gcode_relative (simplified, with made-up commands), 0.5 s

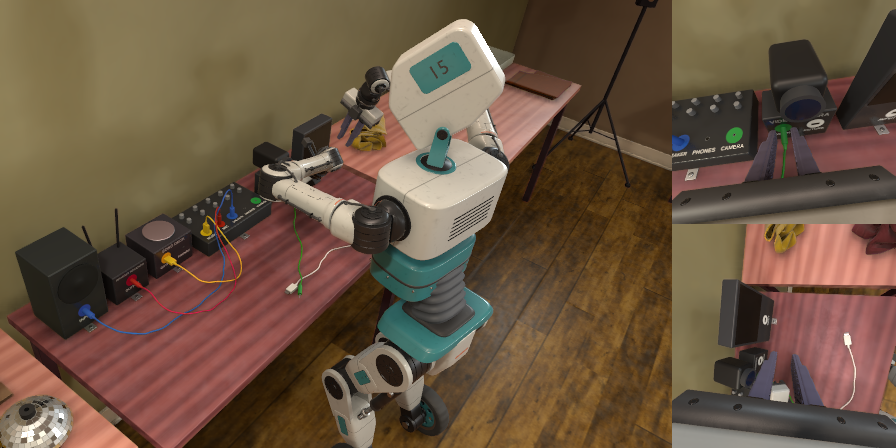R 517 -150 251, 35 0 -94, -92 -18 -35, 26. L 612 25 77, 68 13 -72, 20 -98 0, 26. Base. Camera -583 1074 1180, 52 -59 -61, -68 -72 11

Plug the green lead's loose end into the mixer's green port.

T1 G91 G1 X-18.5 Y28.3 Z-9.8 A1.2 B3.7 C2.9 S26.3
T2 G91 G1 X-54.0 Y49.8 Z52.3 A-0.7 B4.4 C-0.4 S26.3
